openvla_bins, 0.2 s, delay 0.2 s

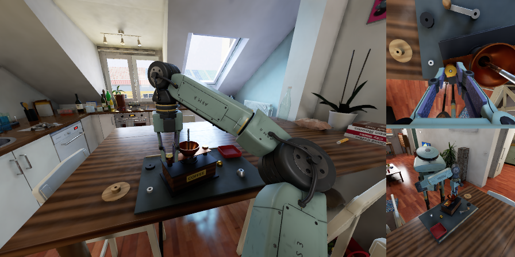R -79 89 432, -1 95 33, 95 -9 29, 24. Base. Head 13 19. Camera 352, 0 -95 -32

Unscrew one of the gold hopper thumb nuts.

128 128 128 128 141 131 83 128 128 128 128 128
